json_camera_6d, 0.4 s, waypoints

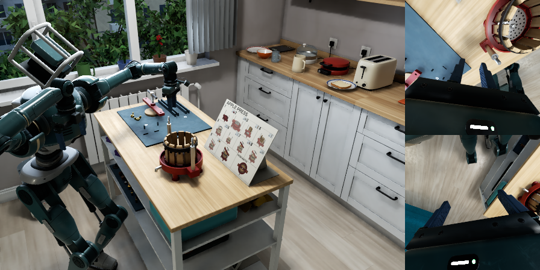R -493 15 1286, 0 87 49, 33 -46 82, 110. L -157 -147 1755, 2 88 48, -38 45 -81, 35. Base. Camera 1000, -1 -87 -49
{"right": {"position": [-0.493, 0.015, 1.286], "rotation": [-0.943, -0.164, 0.291, 0.334, -0.463, 0.821], "gripper": 0.110}, "left": {"position": [-0.157, -0.147, 1.755], "rotation": [0.924, 0.170, -0.343, -0.383, 0.451, -0.807], "gripper": 0.035}, "base": [0.000, 0.000, 0.000]}

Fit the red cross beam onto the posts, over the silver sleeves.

{"right": {"position": [-0.493, 0.015, 1.286], "rotation": [-0.943, -0.163, 0.292, 0.334, -0.462, 0.821], "gripper": 0.110}, "left": {"position": [-0.212, -0.202, 1.890], "rotation": [0.830, 0.258, -0.494, -0.557, 0.410, -0.722], "gripper": 0.039}, "base": [0.000, 0.000, 0.000]}
